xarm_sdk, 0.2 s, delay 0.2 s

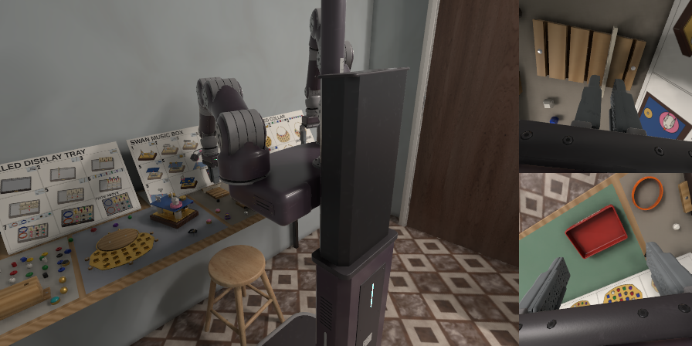R 306 -363 176, 1 -1 -100, 30 95 0, 94. L 551 29 51, -1 0 -100, 100 0 -1, 16. Base. Camera -462 536 497, 74 -56 -36, -62 -78 -7
right.set_servo_cartesian([305.8, -362.9, 176.2, -179.8, 0.5, 162.6])
right.set_gripper_position(848)
left.set_servo_cartesian([551.1, 29.2, 50.8, -179.5, 0.2, 90.2])
left.set_gripper_position(144)
base.move(0.0, 0.0, 0.0)

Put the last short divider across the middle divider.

right.set_servo_cartesian([305.8, -362.9, 176.2, -179.8, 0.4, 162.6])
right.set_gripper_position(850)
left.set_servo_cartesian([550.6, 29.4, 35.1, -179.5, 0.2, 90.3])
